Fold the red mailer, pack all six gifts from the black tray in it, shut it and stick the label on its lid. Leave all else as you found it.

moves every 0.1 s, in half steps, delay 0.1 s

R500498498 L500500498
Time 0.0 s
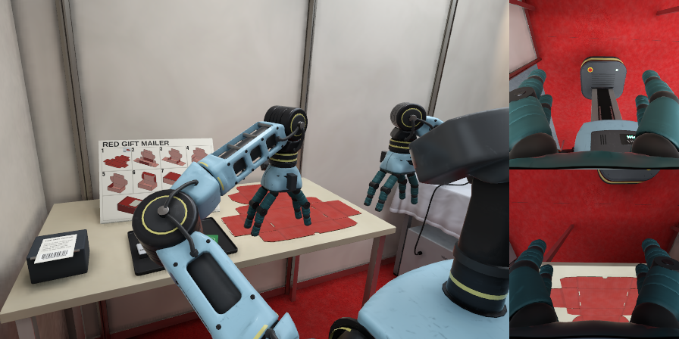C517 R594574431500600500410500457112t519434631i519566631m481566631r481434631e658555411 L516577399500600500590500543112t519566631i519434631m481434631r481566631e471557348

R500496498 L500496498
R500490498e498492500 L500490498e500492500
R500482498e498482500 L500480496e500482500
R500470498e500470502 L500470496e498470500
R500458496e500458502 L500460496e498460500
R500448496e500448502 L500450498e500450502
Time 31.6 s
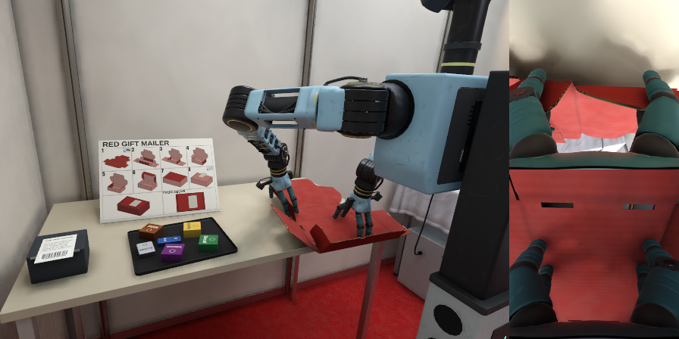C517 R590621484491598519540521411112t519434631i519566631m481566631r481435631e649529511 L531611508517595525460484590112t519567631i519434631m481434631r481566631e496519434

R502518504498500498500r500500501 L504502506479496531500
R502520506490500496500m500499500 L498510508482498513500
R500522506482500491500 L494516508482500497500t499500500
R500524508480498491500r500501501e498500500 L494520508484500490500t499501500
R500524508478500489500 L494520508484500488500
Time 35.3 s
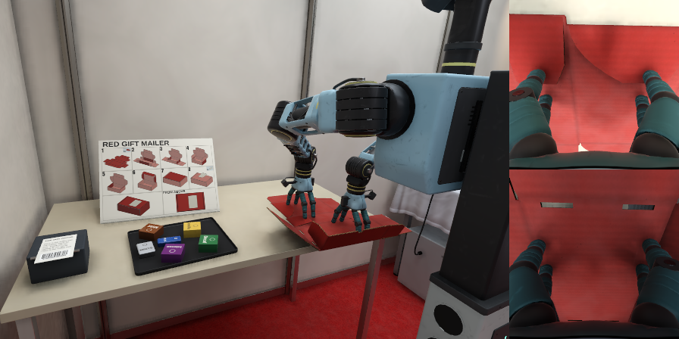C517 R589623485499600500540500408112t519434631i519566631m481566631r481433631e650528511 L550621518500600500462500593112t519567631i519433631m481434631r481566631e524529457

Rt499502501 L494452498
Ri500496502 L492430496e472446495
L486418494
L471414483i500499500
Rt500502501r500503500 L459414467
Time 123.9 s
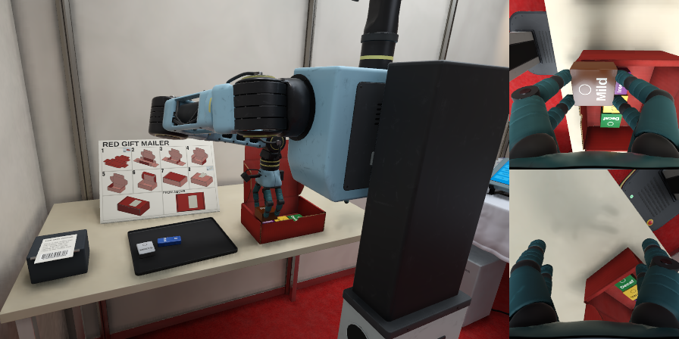C517 R583595498500600500465500406112t518434631i519566631m481566631r481434631e656527479 L516599465499600500458500591048t519532631i519467631m481467631r481532631e451526424

L628508576
L611514586
L585524597
L561534604
L537552585
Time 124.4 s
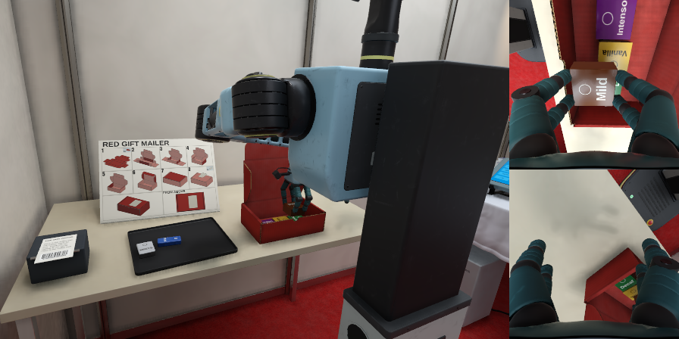C517 R583595498500600500465500406112t518434631i519566631m481566631r481434631e656527479 L539602482499600499458501591048t519532631i519467631m481467631r481532631e474531441

L520566557
L507560528
L500544510
hold
hold
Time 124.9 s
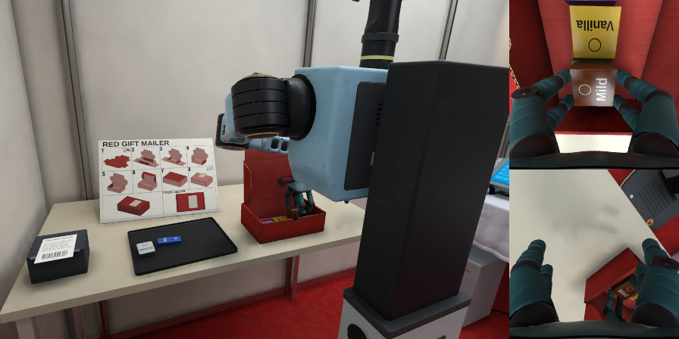C517 R583595498500600500465500406112t518434631i519566631m481566631r481434631e656527479 L543612492500600500458500591048t519531631i519467631m481467631r481532631e487536444

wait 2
Lt500494499i500510498m500510498r500490498
L496504498t500501500i500501500m500501500r500501500
L496482498t500502500i500498500m500498500r500502500
L494458492t500504500i500496500m500496500r500504500
L483440459t500510500i500490500m500490500r500510500
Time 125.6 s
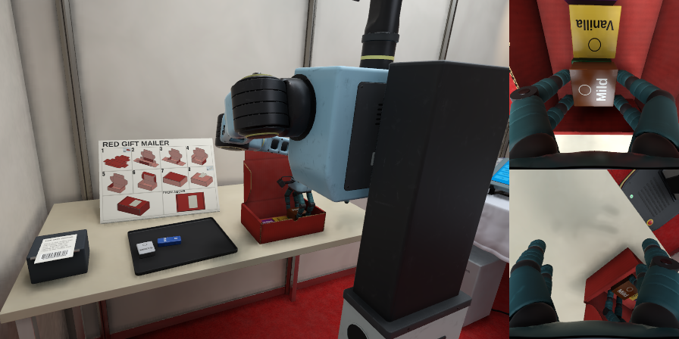C517 R583595498500600500465500406112t518434631i519566631m481566631r481434631e656527479 L543611492500600500458500591052t519534631i519465631m481465631r481534631e487536444

L470436421t500520500i500481500m500480500r500520500
L445446392t500516500i500485500m500485500r500516500
L420458385t500509500i500491500m500491500
L389472392
L365484406r500501500
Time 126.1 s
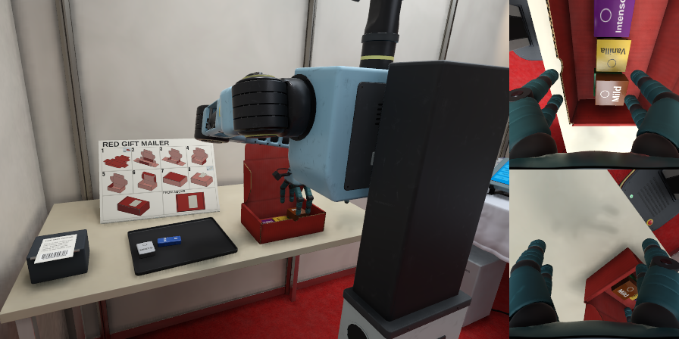C517 R583595498500600500465500406112t518434631i519566631m481566631r481434631e656527479 L536601478500600501458499591088t519552631i519448631m481448631r481551631e471531440

L351492411e373470396
L345494415
L340496421
L338500427496498500500
L334504437
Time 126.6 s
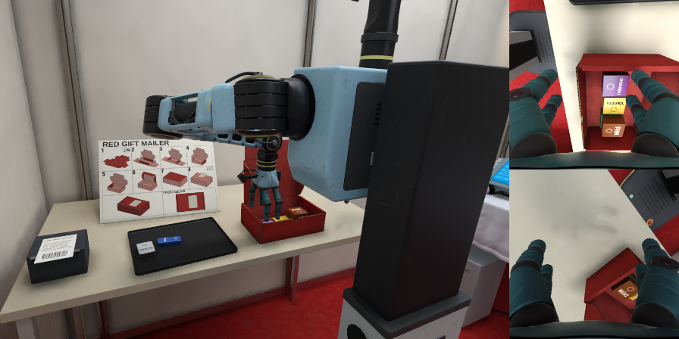C517 R583595498500600500465500406112t518434631i519566631m481566631r481434631e656527479 L508598461500600501458499591089t519553631i519448631m481448631r481552631e446525419

L332506443498496502500
L330508449498496502500
L330508449498496502500
L329508451500496502500
L330508449500494502500
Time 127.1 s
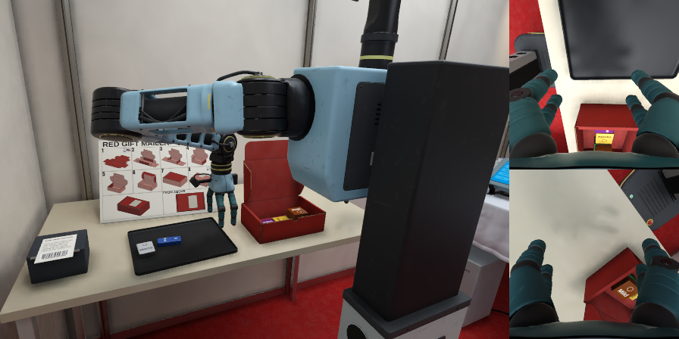C517 R583595498500600500465500406112t518434631i519566631m481566631r481434631e656527479 L475600450501600500456500590089t519553631i519448631m481448631r481552631e435521389

L327508451
L327508451500494502500
L329506451
L339506453500496502500
L383504464500496502500
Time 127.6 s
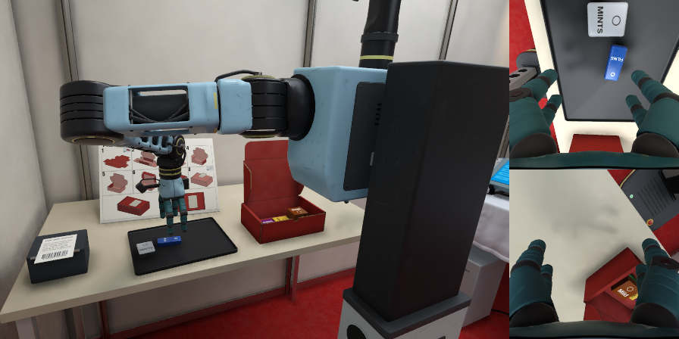C517 R583595498500600500465500406112t518434631i519566631m481566631r481434631e656527479 L441601441501600500454500589089t519553631i519448631m481448631r481552631e435519370

L433502478
hold
hold
hold
hold
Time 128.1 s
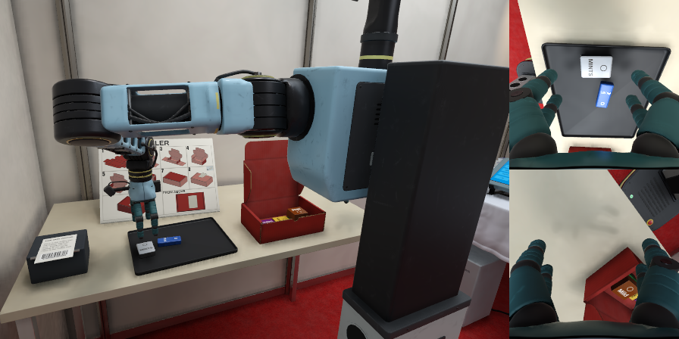C517 R583595498500600500465500406112t518434631i519566631m481566631r481434631e656527479 L426602437501600500452500588089t519553631i519448631m481448631r481552631e436518366

L498540500t500495500i500504500m500505500r500495500
L496578502e493512540
L496598502t500495500i500504500
L496592500t500495500i500504500m500505500r500495500
L498570498t500495500i500504500m500505500r500495500
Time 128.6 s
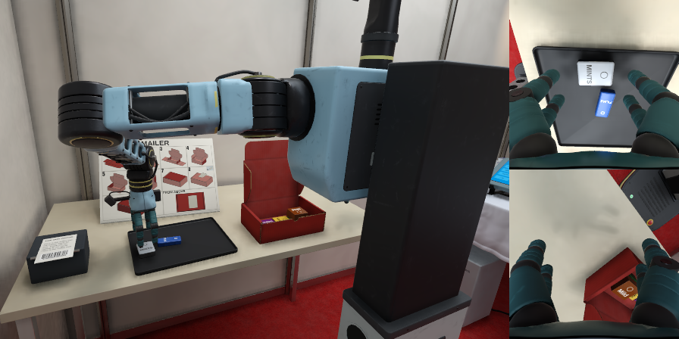C517 R583595498500600500465500406112t518434631i519566631m481566631r481434631e656527479 L426611437501600500452500588081t519548631i519451631m481452631r481548631e435520370

L500548496t500495500i500504500m500505500r500495500
L502526498t500495500i500504500m500505500r500495500
L502512498t500495500i500504500m500505500r500495500
Lt500495500i500504500m500505500r500495500
Lt500495500i500504500m500505500r500495500
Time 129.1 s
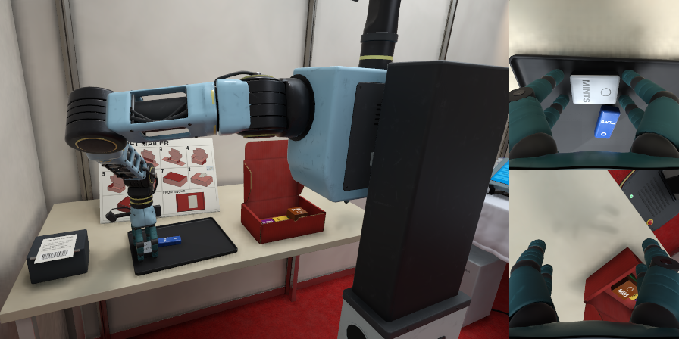C517 R583595498500600500465500406112t518434631i519566631m481566631r481434631e656527479 L426621437500600500452500588068t519540631i519456631m481458631r481542631e435522375

L502500498t500495500i500504500m500505500r500495500
Lt500495500i500505500m500505500r500495500
Lt500499500i500505500m500501500r500495500
Lt500501500i500505500r500500499
L500492498t500496499m500506499r500495499
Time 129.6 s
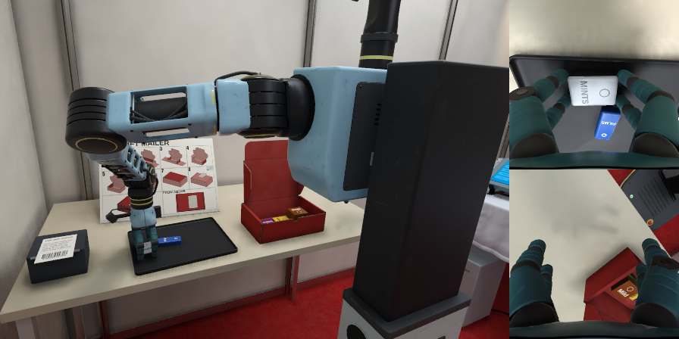C517 R583595498500600500465500406112t518434631i519566631m481566631r481434631e656527479 L426621437500600500452500588058t519535631i519461631m481462631r481536631e435522375

L500458500t500490498i500512498m500514498r500487498
L504422500t500485497i500520496m500521496r500478496
L520402505i500521496m500522496
L542402509
L579424520498502500500
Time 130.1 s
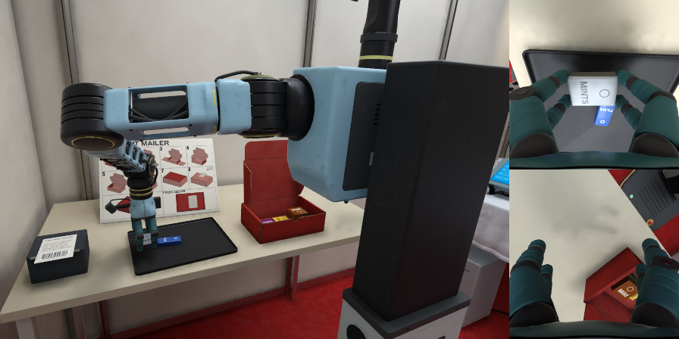C517 R583595498500600500465500406112t518434631i519566631m481566631r481434631e656527479 L426612437500600500452500588055t519534630i519463631m481464631r481535631e435520370

L615448530498504500500
L643470536
L659480541500506500500
L667486541e495506582
L669488541500506498500e499508598
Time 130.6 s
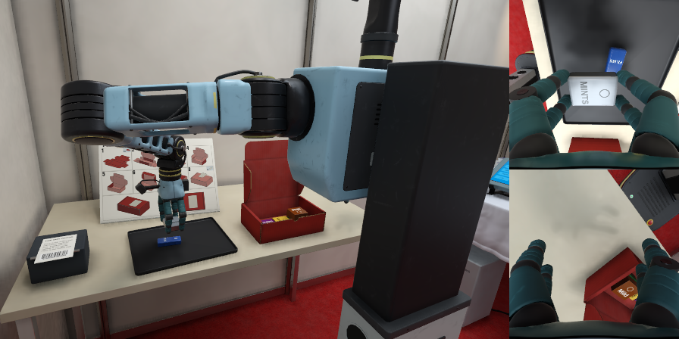C517 R583595498500600500465500406112t518434631i519566631m481566631r481434631e656527479 L447602443499600500454500589054t519534630i519463631m481464631r481535631e434519373

L669488539e505508610
L669488539500506498500e514512623
L669488541
L667488543500504498500
L663490547500504498500
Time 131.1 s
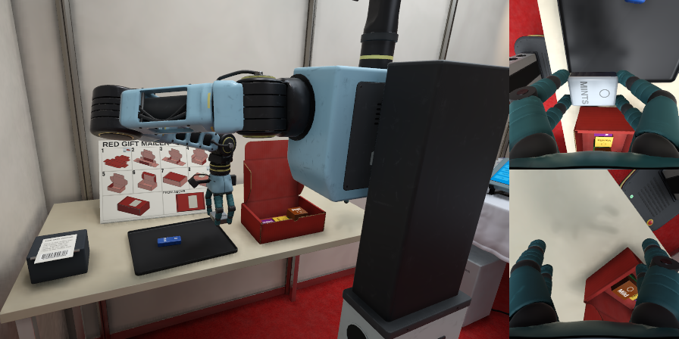C517 R583595498500600500465500406112t518434631i519566631m481566631r481434631e656527479 L480600452499600500457500590054t519534630i519463631m481464631r481535631e436521395

L656494551
L650498559e584520635
L640502566
L622510580
L599520591
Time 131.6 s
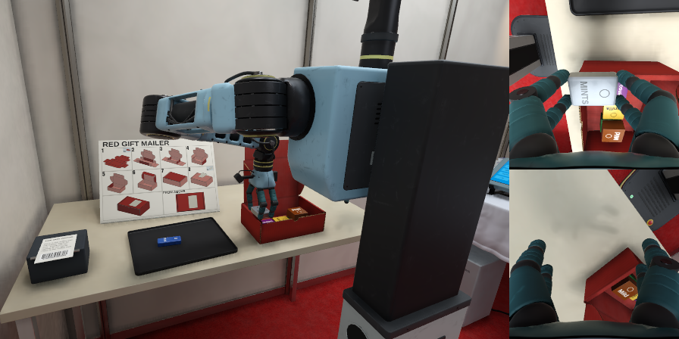C517 R583595498500600500465500406112t518434631i519566631m481566631r481434631e656527479 L511599463499600499458500591054t519534630i519463631m481464631r481535631e449526423

L575532600
L553542602
L532558579
L514570548
L503562522
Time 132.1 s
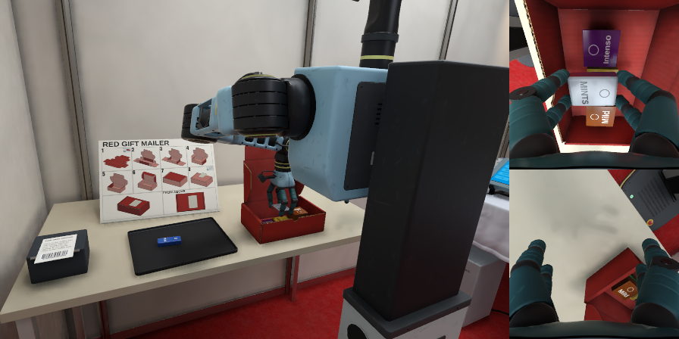C517 R583595498500600500465500406112t518434631i519566631m481566631r481434631e656527479 L527606482500600498458501591054t519534630i519463631m481464631r481535631e468531438

L498544508
L496524502
hold
L498504498
hold
